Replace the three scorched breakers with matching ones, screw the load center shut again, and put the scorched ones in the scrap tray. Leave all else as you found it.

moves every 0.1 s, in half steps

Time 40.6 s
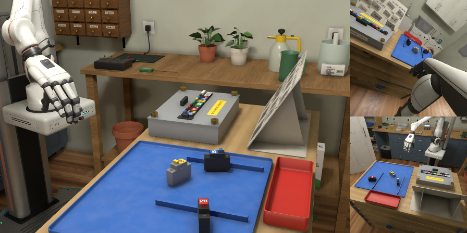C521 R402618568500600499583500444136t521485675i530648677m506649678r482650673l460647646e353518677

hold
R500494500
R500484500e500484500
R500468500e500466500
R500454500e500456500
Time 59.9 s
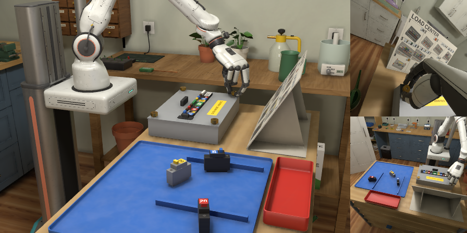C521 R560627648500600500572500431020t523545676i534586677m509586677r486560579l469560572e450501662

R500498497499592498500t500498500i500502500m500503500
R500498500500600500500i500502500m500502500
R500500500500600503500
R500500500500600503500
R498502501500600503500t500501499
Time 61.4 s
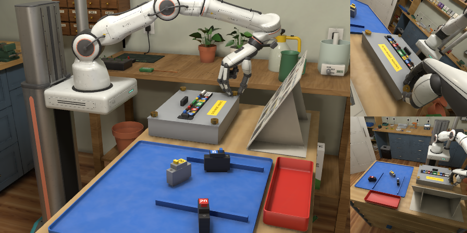C521 R560627648500600499400500490021t521545676i534587678m509587678r486557594l470556584e491543658

R497498500502500499500t500505499i499498499m500498499r500500498l501500499
Rt501510497i499496498m499496497r500500496l501501496
Rt501511496i499494498m499495497r500500496
Rt501511497i499493498m499494498r500500496l501501496
R496498498500474500500r500500496l501501497
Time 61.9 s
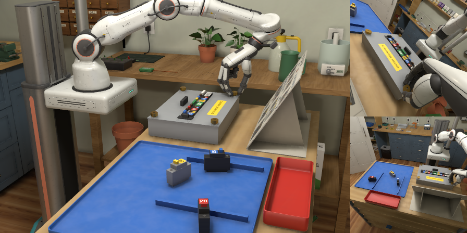C521 R560627648500600500400500490018t521547676i534587678m508586677r486557590l470557580e491543658

R496498498500432500500r500500496l501501497
R496498498499406498500r500501496l500501497
R496496498499398498500t500511497r500501496l500500497
R497496497498396501500r499501496l500500497
R497498497497398500500m501497499r499501496l500501497
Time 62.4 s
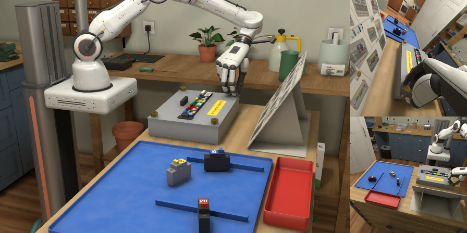C521 R560627648500600501439501421017t522547676i533585678m508584677r486558583l470558575e480526667

R497498497499400498500
R497498497499400498500
R497498497499400498500t499511497i499496499r500502498l500501499
R497498497499402498500
R497498497500404497500
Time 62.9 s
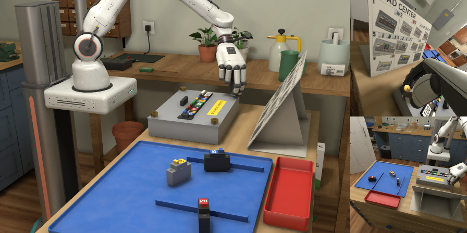C521 R560627649499600500529501404017t522546676i533585678m509584677r486560580l469560573e459507666

R497500497500406497500r499502499
R497500497500422497500t500507498i500498499m500498499r500501500
R497498497500458497500t500501500i500499500m500499500r500499500
R499498496500508497500t500499500i500501500m500501500r500499500
R499498496500556497500t500498500i500502500m500502500
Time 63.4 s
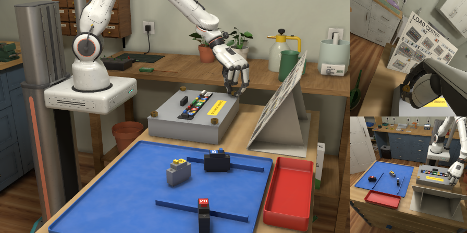C521 R560627648500600500571500430019t522545677i534586678m509584677r486560580l469560573e450501662

R500500497499586498500t500498500i500502500m500503500
R502500499500600500500t500498500i500503500m500503500
R500498500500602500500i500503500m500503500
R497498500500600503500t500499499
R497500500500602503500m500503500r500499502l500499502
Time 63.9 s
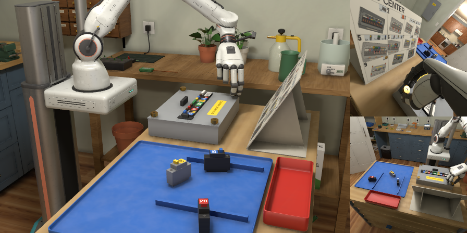C521 R560627648502600500491500400027t521541676i534590678m509589677r486560580l469560573e467512668

R500502500500600503500
R499502498501598502500t500500501i500501500r500499506l501497504
R497500500501600502500t500500501m500501500l501499503
R497500500501600502500r500499503l502497505
R499502498503600500500i500501500r500499507l501497505
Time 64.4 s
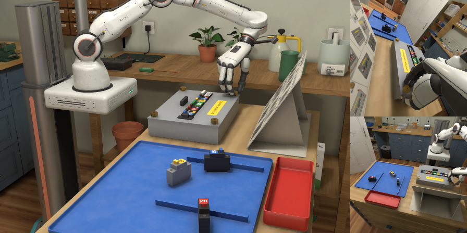C521 R560627648501600499414500449029t521541677i534591678m509591677r486558586l469557578e486534664

R497502497503586500500t500505500i500497500m500496500r500499508l501499507
R497500500504554502500i500496500l500500505
R497500500504524499500t500505500
Rt500505500i500496500m500496500
Ri500501500m500496500
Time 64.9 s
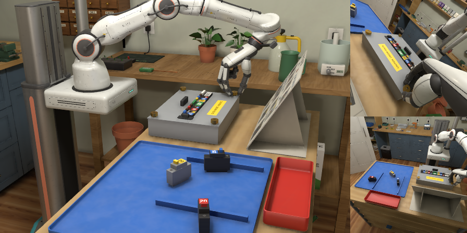C521 R560627648501600500400501490020t521546677i534588678m509587678r486557594l469555584e490542658

R497498500501500502500t500501499i499500500m500501500
Rt500505498i499498499m500499499r500500499l501500499
Rt501509497i499496499m500497498r500500496l501501496
Ri500496499m500497499
R496498498499484498500r500500496l501501496
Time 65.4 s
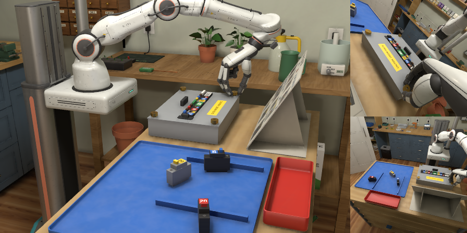C521 R560627648500600500400500490018t522547676i533587678m509586677r486557590l470556581e491543658

R496498498499446498500r500500496l501501496
R496496498500412500500t500509498r500500496
R496496498500400500500t500510497i499496499m500497499r500501496l500501497
R497498497499398498500t500511497m500496499r500501496l500501497
R496496495499398498500r500501496l500501497
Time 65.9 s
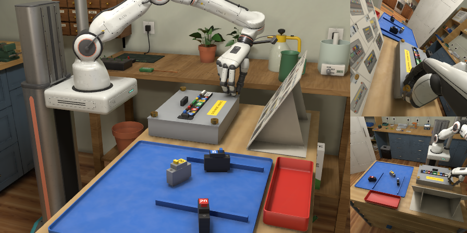C521 R560627648501600501434501425017t521548676i533586677m509586677r486558585l470558576e481527666

R496496495497400500500r499501496l500501497
R497498497497400500500t501512497
R497498497499400498500m500498499r499502498l500501498
R496498495499402498500
R496498495500404497500
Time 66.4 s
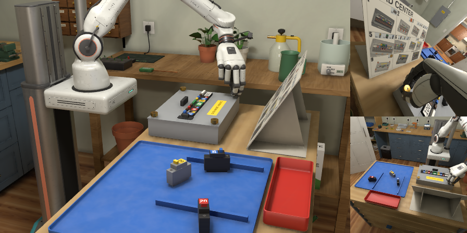C521 R560627649499600501515501401017t521547676i533585677m509585677r486559580l469559573e461508667

R499498496500404497500r500502499
R499498496500414497500t500509497i500498499r500501499
R497498497500448497500t500503499i500499500m500499500
R499498496500492497500t500499500i500501500m500501500r500499500
R501498494500544497500t500498500i500501500m500501500
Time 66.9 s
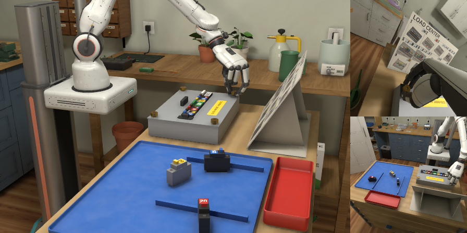C521 R560627648500600500573500432018t522546676i534586678m509585677r486560580l469559572e449501662

R500498497500582497500t499498500i500502500m500503500
R499500498500596500500t500499500i500503500m500503500
R500498500498600501500t501498500m500504500
R500500500498600501500
R500500500500600503500
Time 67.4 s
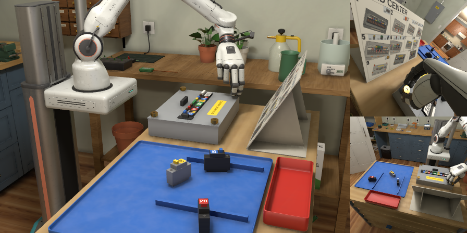C521 R560627648502600500496500400027t521542677i533589677m509590677r486560580l469559572e466511668

R497500500501600502500i500501500r500498503l500499502
R499500498501600502500m500501501r500498509l501497508
R499502498501600502500i500502501l500499506
R497502500503600503500m500501501r500499505l500499503
R497502500503600500500i500501500m500501500r500500503l501498504
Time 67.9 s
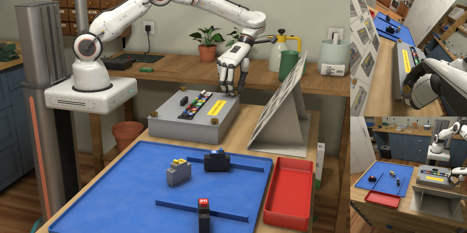C521 R560627648501600499417500444029t522541677i534592678m509591678r486557588l469557579e485532665

R499500498503594500500t500503500i500497500m500497500r500500505l501498506
R497500500503566500500t500505500i500494500m500495500r500500505
R497500500503532500500t500505500i500495500
Rt500505500i500494500m500495500
Rt500501500i500499500m500499500
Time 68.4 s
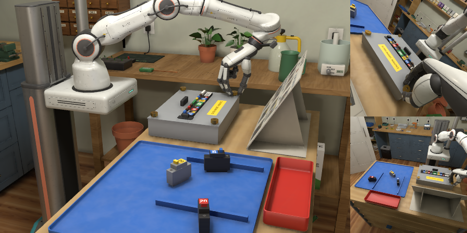C521 R560627648500600499400500490020t522546677i534587678m509587678r486557594l469555584e490543658

Rt500504499i500497499m500498499r500500499l501500499
Rt500509497i499495498m500496498r500500496l501501496
R499500498502494499500t501512496i499494498m500494497
R497498500502458499500r500500496l501501496
R496498498500418500500t501511497i499493498m500494498r500500496l501501496
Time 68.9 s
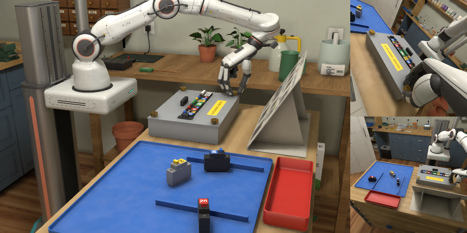C521 R560627648501600500401501485017t522548676i534585678m509586678r486557590l470556581e489540660

R496496498498400501500r500500496
R496496498497398500500r500501496l500501497
R497498497499398498500r500501496l500501497
R497498497499398498500
R497498497499398498500t501512497i499495499r499501496l500501497
